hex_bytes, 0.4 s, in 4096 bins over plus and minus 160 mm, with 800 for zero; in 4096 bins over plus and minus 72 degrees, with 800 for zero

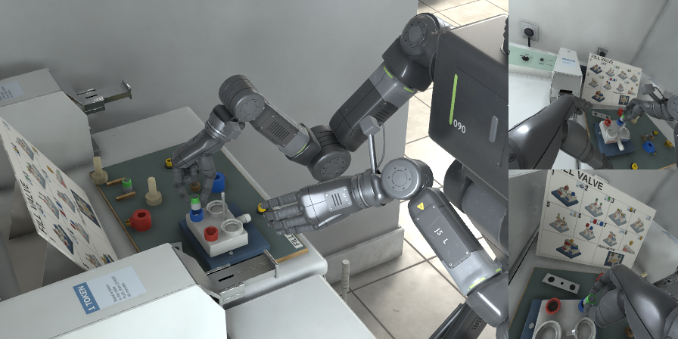R -151 1029 1324, 2 98 -21, -100 1 -3, 7, tips 15 31 124, 16 60 125, 6 45 62, -10 43 56, -22 41 51. L 44 926 1185, -43 57 70, 85 0 53, 96, tips 15 12 123, 21 -106 124, 4 -106 125, -13 -107 122, -28 -104 102. Base. Camera 1141, -2 59 81, 100 3 0

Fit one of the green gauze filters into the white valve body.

7E97FA8557E27EA7F9FFF800800800800800800800800800800800800800800800800800800800800800000800800800800800800800800800800800800800800800800800800
